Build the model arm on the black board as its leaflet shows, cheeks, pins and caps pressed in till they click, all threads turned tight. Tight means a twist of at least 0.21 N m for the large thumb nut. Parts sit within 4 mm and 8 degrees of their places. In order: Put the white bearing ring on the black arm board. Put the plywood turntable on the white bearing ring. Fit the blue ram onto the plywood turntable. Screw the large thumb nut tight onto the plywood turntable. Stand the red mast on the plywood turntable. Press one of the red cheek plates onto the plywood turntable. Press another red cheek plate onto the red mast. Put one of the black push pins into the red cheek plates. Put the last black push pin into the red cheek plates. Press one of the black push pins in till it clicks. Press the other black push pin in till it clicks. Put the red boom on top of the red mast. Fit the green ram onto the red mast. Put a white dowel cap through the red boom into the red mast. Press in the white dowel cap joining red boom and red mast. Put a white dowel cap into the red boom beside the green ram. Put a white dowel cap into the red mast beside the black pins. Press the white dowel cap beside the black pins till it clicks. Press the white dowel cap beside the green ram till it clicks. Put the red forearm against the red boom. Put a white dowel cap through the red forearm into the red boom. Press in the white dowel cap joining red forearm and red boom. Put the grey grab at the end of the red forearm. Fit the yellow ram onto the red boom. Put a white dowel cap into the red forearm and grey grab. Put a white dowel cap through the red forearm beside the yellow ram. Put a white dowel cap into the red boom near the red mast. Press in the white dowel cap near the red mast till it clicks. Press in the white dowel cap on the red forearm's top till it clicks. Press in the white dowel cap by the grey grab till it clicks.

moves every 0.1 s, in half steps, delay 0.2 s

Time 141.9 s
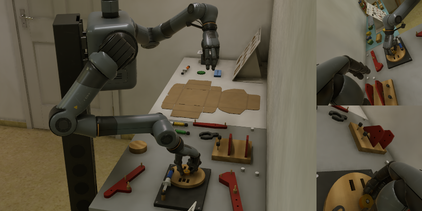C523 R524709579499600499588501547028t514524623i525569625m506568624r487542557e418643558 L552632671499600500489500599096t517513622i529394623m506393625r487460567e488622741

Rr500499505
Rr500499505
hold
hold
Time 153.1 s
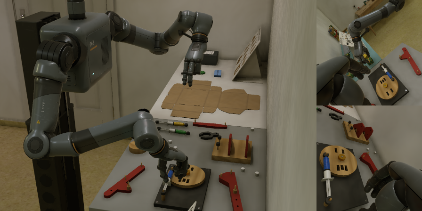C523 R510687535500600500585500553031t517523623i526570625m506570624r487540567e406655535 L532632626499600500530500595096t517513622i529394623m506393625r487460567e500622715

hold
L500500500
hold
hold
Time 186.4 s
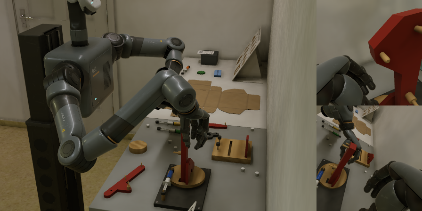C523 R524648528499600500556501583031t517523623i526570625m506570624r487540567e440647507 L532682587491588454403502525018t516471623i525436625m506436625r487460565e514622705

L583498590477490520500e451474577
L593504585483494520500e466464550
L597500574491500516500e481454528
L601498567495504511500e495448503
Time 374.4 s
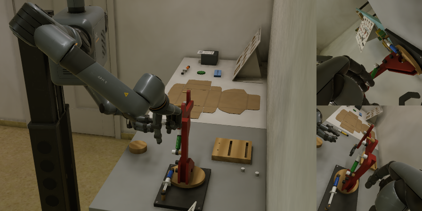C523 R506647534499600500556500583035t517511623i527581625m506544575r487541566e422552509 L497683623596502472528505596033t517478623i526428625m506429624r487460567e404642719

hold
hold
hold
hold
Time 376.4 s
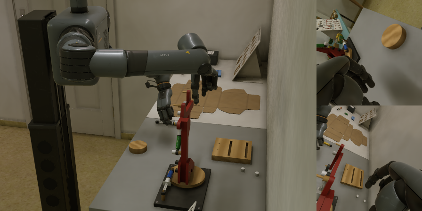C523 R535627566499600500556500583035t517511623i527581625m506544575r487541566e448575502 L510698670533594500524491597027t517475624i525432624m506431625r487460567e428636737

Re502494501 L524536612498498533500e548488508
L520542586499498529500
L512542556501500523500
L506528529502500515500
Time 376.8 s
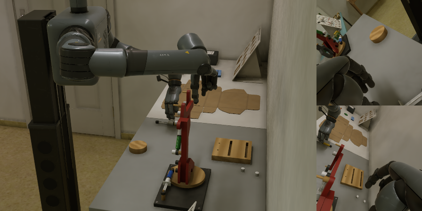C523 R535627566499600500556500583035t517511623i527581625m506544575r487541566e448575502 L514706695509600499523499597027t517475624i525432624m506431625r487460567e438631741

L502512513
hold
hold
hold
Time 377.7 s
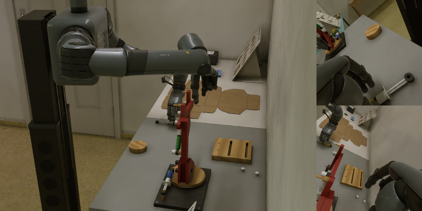C523 R535627566499600500556500583035t517511623i527581625m506544575r487541566e448575502 L515713701499600499524501597025t517474624i525432624m506432625r487460567e446633738

L500516500t500501500i500500501m500499500
Lm500499500
L500500500
Li500500499
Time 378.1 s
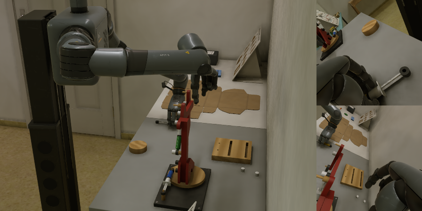C523 R535627566499600500556500583035t517511623i527581625m506544575r487541566e448575502 L515718701499600499524501597020t517471623i525434625m506434624r487460567e446635737

Lt500499500i500505499m500502500
L500500500502500501500t500496500i499507499m500504500
L500502500i500504500m500504500
L500500500i500504500m500505500
Lt500502500i500499500m500505500
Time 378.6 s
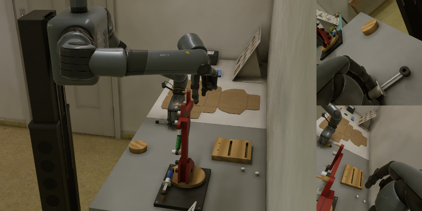C523 R535627566499600500556500583035t517511623i527581625m506544575r487541566e448575502 L515718701499600500523501597018t517471623i525437624m506435624r487460567e446635737

Lt500501500i500501500m500500499
Lt501490497i500504498m500503498r500500499
Lt502479494i499509497m500506497r500500497
Lt502475491i499512495m500511495
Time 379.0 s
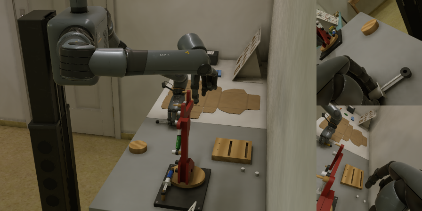C523 R535627566499600500556500583035t517511623i527581625m506544575r487541566e448575502 L515718701499600500524500597016t517471623i525439625m506439624r487460567e446635737

Li499513496r500500497
Lm500512495r500500497
Lt503478492r500500497
Lr500500497
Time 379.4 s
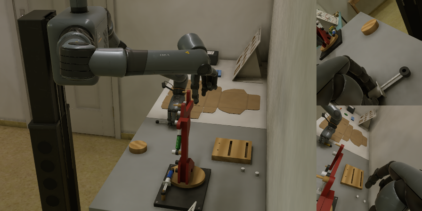C523 R535627566499600500556500583035t517511623i527581625m506544575r487541566e448575502 L515719701499600500524500597012t517467623i525439624m506439624r487460563e446635737

Lm500511495r500500497
L501500498e513476519
L501500498501502498500r500499498e529450534
Le536444534
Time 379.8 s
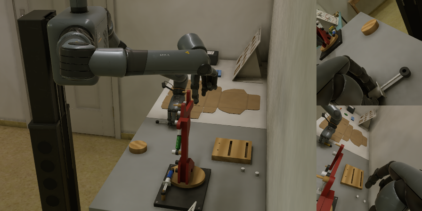C523 R535627566499600500556500583035t517511623i527581625m506544575r487541566e448575502 L515718701499600500524500597012t517468623i525440624m506440624r487460559e448633739

Le538446526
Lr500499499e538446520
Le540450514
Le541452510
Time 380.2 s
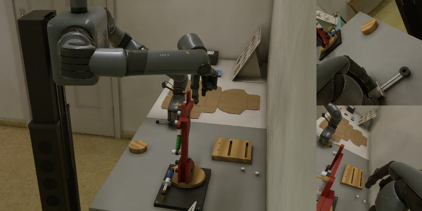C523 R535627566499600500556500583035t517511623i527581625m506544575r487541566e448574502 L515718700499600501524500597012t517468623i525440624m506440624r487459558e456620745

Le537456507
Le539460502
L498498499498500501500e540460498
Le537464495
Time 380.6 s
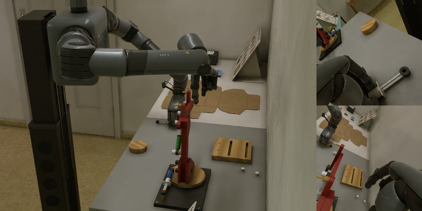C523 R535627566499600500556500583035t517511623i527581625m506544575r487541566e448575502 L515718701499600501524499597012t517468623i525440624m506440624r487458557e465610746

L500500500e533466494
Le536468490
Le537468488
Le536470486
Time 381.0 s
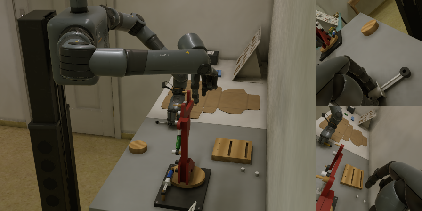C523 R535627566499600500556500583035t517511623i527581625m506544575r487541566e448575502 L515718701499600500524500597012t517468623i525440624m506440624r487458557e473602745

Le536472484
L501500498e537474480
Le536472478
L501488498
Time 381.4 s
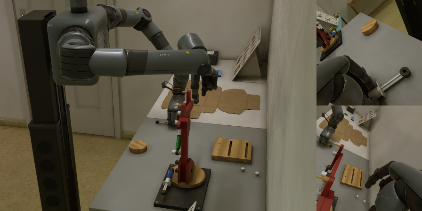C523 R535627566499600500556500583035t517511623i527581625m506544575r487541566e448575502 L515718701499600500524500597012t517468623i525440624m506440624r487458557e479598742

L500468500
L493448488498508493500
L486434462494522477500
L479436433495534467500
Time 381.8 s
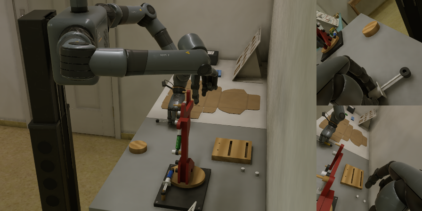C523 R535627566499600500556500583035t517511623i527581625m506544575r487541566e448574502 L515714700500600500525500597012t517468623i525440624m506440624r487458557e481589742

L473444406496538465500
L474456400497534468500
L480468410500526473500
L482474417501522475500
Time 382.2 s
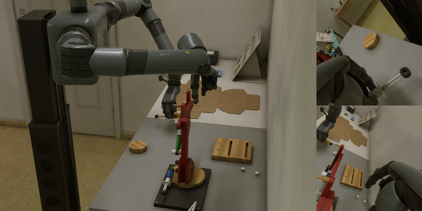C523 R535627566499600500556500583035t517511623i527581625m506544575r487541566e448574502 L511700684523597494548495588012t517468623i525440624m506440624r487458557e479579744

L485478433501518477500
L487482446501514484500
L487484454502512488500
L488486459502512488500
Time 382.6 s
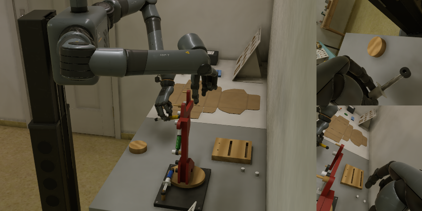C523 R535627566499600500556500583035t517511623i527581625m506544575r487541566e448574502 L508695667538592490559484579012t517468623i525440624m506440624r487458557e486574738

L493488462500510485500
L491484449501512482500
L485474420506520475500
L480464395509526465500
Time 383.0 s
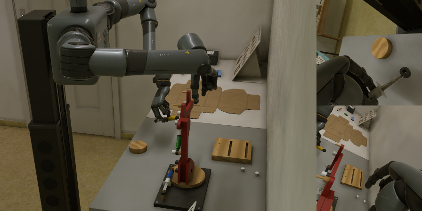C523 R535627566499600500556500583035t517511623i527581625m506544575r487541566e448574502 L506692658544589487564479574012t517468623i525440624m506440624r487458557e483580741

L480458389510526461500
L480452389513526458500
L479446391515526457500
L481440398517526453500
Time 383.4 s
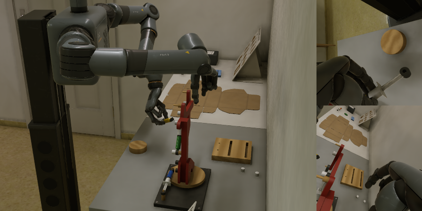C523 R535627566499600500556500583035t517511623i527581625m506544575r487541566e448574502 L502683634564575483568455558012t517468623i525440624m506440624r487458557e492597731

L483434407520526450500
L485426420520524448500
L490420438521522446500
L496422459523520446500e537454386
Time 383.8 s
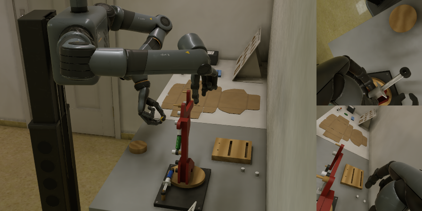C523 R535627566499600500556500583035t517511623i527581625m506544575r487541566e448574502 L499670614581554477558429539012t517468623i525440624m506440624r487458557e503602712

L500448481516512463500t504478492i499513495r500499499e521456419
L501482496
L503498503501500498500
hold
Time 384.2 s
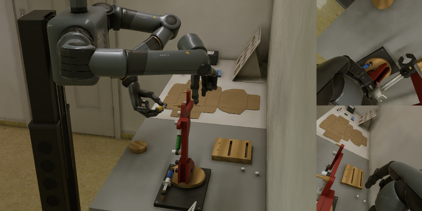C523 R535627565499600500556500583035t517511623i527581625m506544575r487541566e448575502 L498654604592525471532407520012t517468623i525440624m506440624r486457557e511595688

hold
hold
B497500500
B486500500
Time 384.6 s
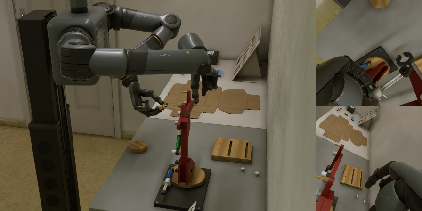C523 R535627566499600500556500583035t517511623i527581625m506544575r487541566e448575502 L499654604592525471532407520012t517468623i525440624m506440624r486457556e511595689

B473500499
B466500499
B469500499
B482500499
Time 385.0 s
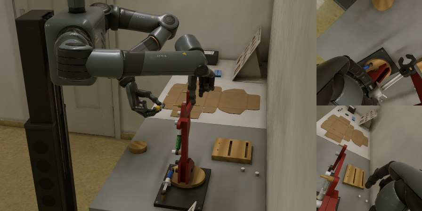C523 R531628566499600500556501583035t517511623i527581625m506544575r487541566e442575503 L494655605592526471533408520012t517468623i525440624m506440624r486457556e505595689

hold
hold
hold
hold
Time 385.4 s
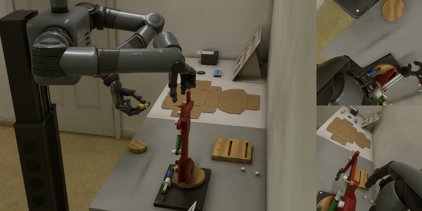C523 R519627566500600500556500583035t517511623i527581625m506544575r487541566e433575503 L483654605592525470532407520012t517468623i525440624m506440624r486457556e497595689

L487496500501500498500
L489496501
hold
hold
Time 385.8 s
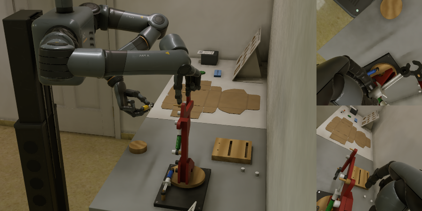C523 R520627566500600500556500583035t517511623i527581625m506544575r487541566e433575503 L484654605592525471532407520012t517468623i525440624m506440624r486457556e497595689

hold
L517492499502502492500
L532482499508504481500
L555472498513506471500
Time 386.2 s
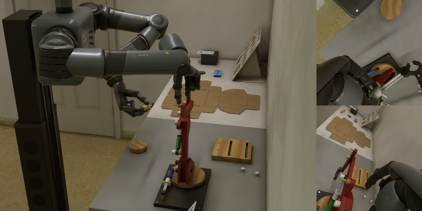C523 R521628566499600500556500583035t517511623i527581625m506544575r487541566e433575503 L485654605592525471531407520012t517468623i525440624m506440624r486457556e497594689

L576466496517506465500
L586470491516504469500
L581480489511502476500
L559490491506500487500
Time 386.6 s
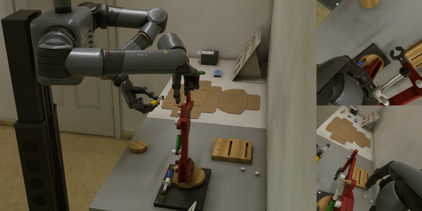C523 R520627566499600500556500583035t517511623i527581625m506544575r487541566e433575503 L499647604595507468510401509012t517468623i525440624m506440624r486457556e498586687

L536496492
L518498495
L507500498
hold
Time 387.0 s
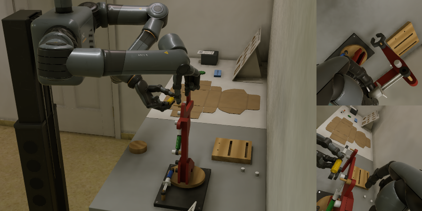C523 R520627566499600500556500583035t517511623i527581625m506544575r487541566e433575503 L511645602595501468502400505012t517468623i525440624m506440624r486457556e498583687

hold
hold
hold
hold
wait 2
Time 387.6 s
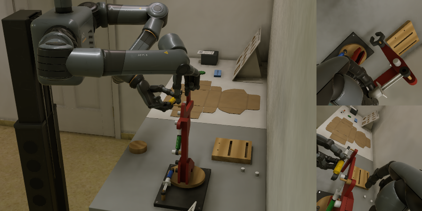C523 R520627566499600500556500583035t517511623i527581625m506544575r487541566e433575503 L511645602595501468503400505012t517468623i525440624m506440624r486457556e498583687

hold
L500498500502500499500
L501498498505498497500
L501500498
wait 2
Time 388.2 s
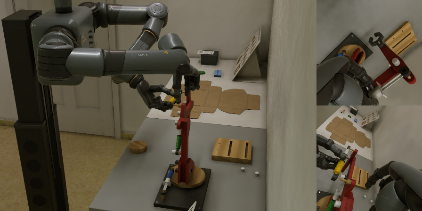C523 R520627566499600500556500583035t517511623i527581625m506544575r487541566e433575503 L511645601595500469501400503012t517468623i525440624m506440624r486457556e498583686

hold
Lt502478492
L502500499
L504498499
L504498499
L504500499
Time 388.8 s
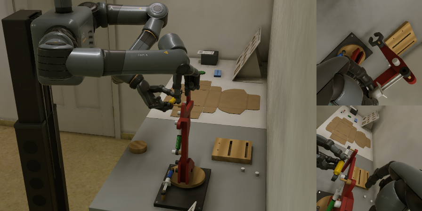C523 R520627566499600500556500583035t517511623i527581625m506544575r487541566e433575503 L512645601595500469501400503012t517468623i525440624m506440624r486457556e498583686

L504500499
L504500499
L504500499
L504500499
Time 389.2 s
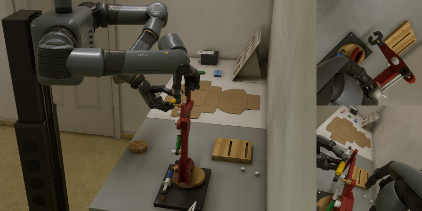C523 R520627566499600500556500583035t517511623i527581625m506544575r487541566e433575503 L513645601595501469501400503012t517468623i525440624m506440624r486457556e498583686

hold
hold
hold
hold
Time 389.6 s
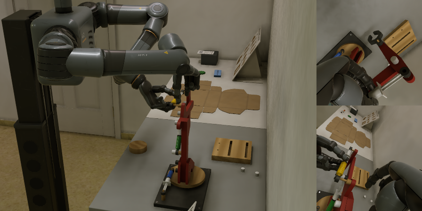C523 R520627566499600500556500583035t517511623i527581625m506544575r487541566e433575503 L514645601595500469501400503012t517468623i525440624m506440624r486457556e498583686

L499498502
L501498502498498499500
hold
L502500499500498500500
L502500499
L504500499500498500500
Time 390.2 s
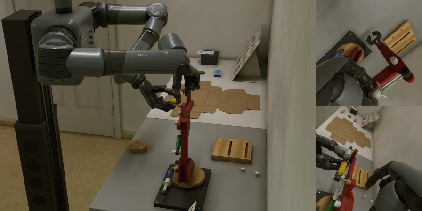C523 R520627566499600500556500583035t517511623i527581625m506544575r487541566e433575503 L514645601595500470501400503012t517468623i525440624m506440624r486457556e498583686

L504500499
L504500499500498500500
L505500497500496500500
L507500498500496500500
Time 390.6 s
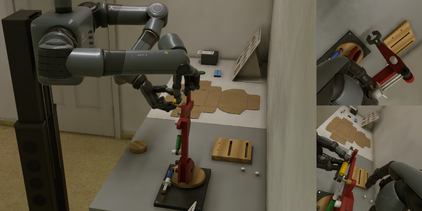C523 R520627566499600500556500583035t517511623i527581625m506544575r487541566e433575503 L515645601596500471501400503012t517468623i525440624m506440624r486457556e498583686

L507500498
L507500498
L505498497
L504498499
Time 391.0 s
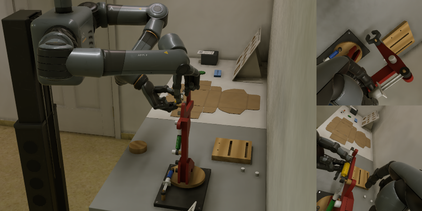C523 R520627566499600500556500583035t517511623i527581625m506544575r487541566e433575503 L516645601596500473501400503012t517468623i525440624m506440624r486457556e498583685

L504500499
hold
hold
hold
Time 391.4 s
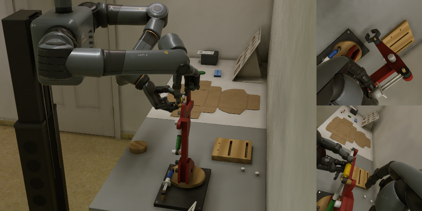C523 R520627566499600500556500583035t517511623i527581625m506544575r487541566e433575503 L518645600596500473501400503012t517468623i525440624m506440624r486457556e498583685

Lt501489497i499507498m500506498
Lt501500500i500501500m500501500
Lt500501500i500499500m500499500
Lt500501500i500498500m500498500
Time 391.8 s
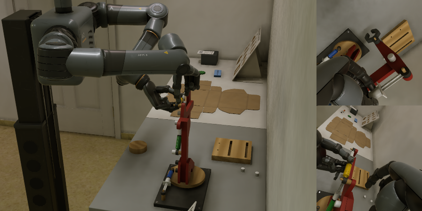C523 R520627566499600500556500583035t517511623i527581625m506544575r487541566e433575503 L518645600596500473501400503012t517469623i525440625m506440624r486457556e498583685

Lt500501500i500498500m500498500
Lt500502500i500497500m500497500
Lt500507500i501493500m500493500r500502504
Lt500506500r500503506
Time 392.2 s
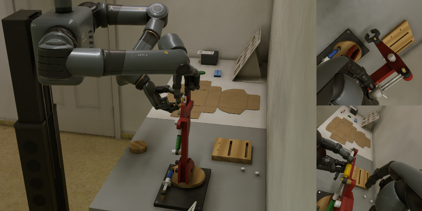C523 R520627566499600500556500583035t517511623i527581625m506544575r487541566e433575503 L518645600596500473501400503018t517471623i525437625m506437624r486457556e498583685

Lt500504500r500502507
Li500498500m500498500r500501506
Lr500500504
Lr500500503
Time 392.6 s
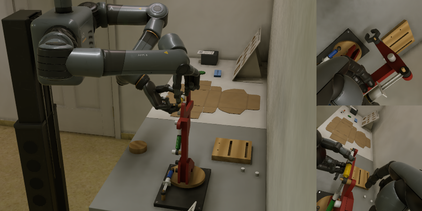C523 R520627566499600500556500583035t517511623i527581625m506544575r487541566e433575503 L518645600596500473501400503029t517476623i526430625m506430624r487460564e498583685

hold
hold
L477500506
L454500513498500501500
L436506518489498509500
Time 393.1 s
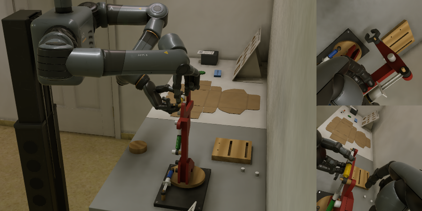C523 R520627566499600500556500583035t517511623i527581625m506544575r487541566e433575503 L517645600596500473501400503030t517477623i526430625m506430624r487460566e498584685

L431514521478496518500
L448528520463494526500
L473542521450490533500e486542573
L494552525447488536500
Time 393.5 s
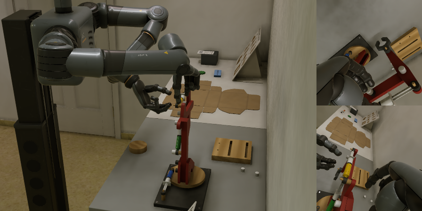C523 R520627566499600500556500583035t517511623i527581625m506544575r487541566e433575503 L505647604596505474508401512030t517477623i526430625m506430624r487460566e498587688

L506556533451486537500
L516556545454484540500
L523552553455484543500
L531542564461484546500
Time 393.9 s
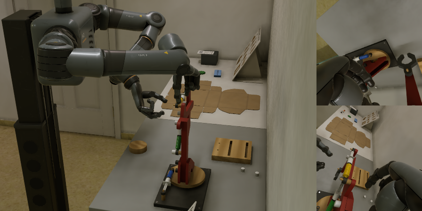C523 R521627566499600500556500583035t517511623i527581625m506544575r487541566e433575503 L502659611595525479532422553030t517477623i526430625m506430624r487460566e490599713

L536532572466482550500
L541520577471480552500
L542510580475478555500
L542498576477474554500
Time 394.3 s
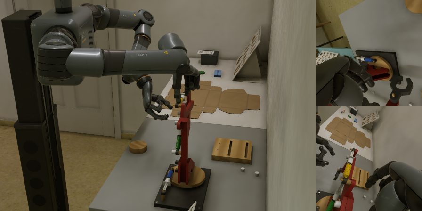C523 R520627566499600500556500583035t517511623i527581625m506544575r487541566e433575503 L507668623585549481544451575030t517477623i526430625m506430624r487460566e479598730

L541488571478472552500
L537484564480466550500
L533484556483462547500
L524490545489466536500
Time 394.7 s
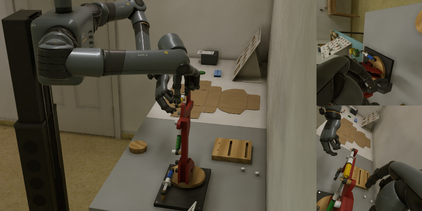C523 R520627566499600500556500583035t517511623i527581625m506544575r487541566e433575503 L516669642559579485540488591030t517477623i526430625m506430624r487460566e470578740

L515496532492472525500
L507500517495484515500
L504502507500494506500
hold
